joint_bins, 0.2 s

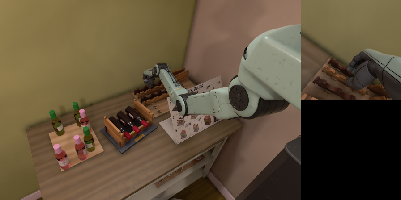R joints 6 36 53 3 -49 -12, 823 -62 109, 6 -8 -99, 100 5 6, 21, tips 19 36 149, 31 77 150, 8 77 150, -13 48 80. Torso joints 823. Base. Camera -141 429 1012, 63 -34 -70, -42 -91 6

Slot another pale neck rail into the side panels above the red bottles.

132 135 109 142 139 104 48 128 128 128 128 128 128 128 128 128 128 128 128 128 128 128 128
